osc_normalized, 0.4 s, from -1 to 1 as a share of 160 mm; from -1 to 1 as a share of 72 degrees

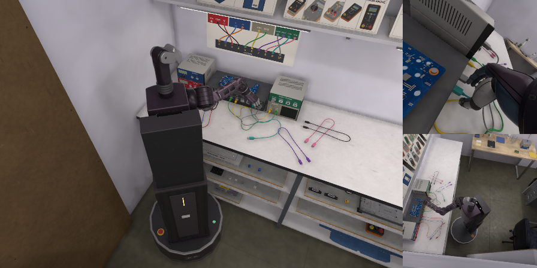R 386 -540 868, 10 -9 -99, -62 -79 1, 35, tips 13 16 104, 17 63 105, 4 65 105, -10 62 102, -23 64 92. Base. Camera -866 -10 2125, 65 -10 -76, -18 -98 -3

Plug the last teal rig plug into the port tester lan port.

[-0.284, 0.205, 0.181, 0.000, 0.000, 0.000, 0.17, 0.000, 0.000, 0.000, 0.000, 0.000, 0.000, 0.000, -0.006, 0.000, 0.000, 0.000, 0.000, 0.000, 0.000, 0.000, 0.000, 0.000, 0.000]
